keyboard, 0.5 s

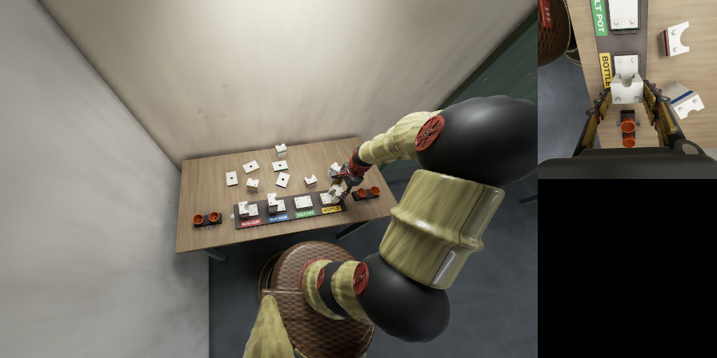R 339 781 378, 1 100 0, -16 0 99, 57. Camera 1723, 0 87 49, 100 0 0

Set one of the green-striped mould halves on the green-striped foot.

> f1 z13
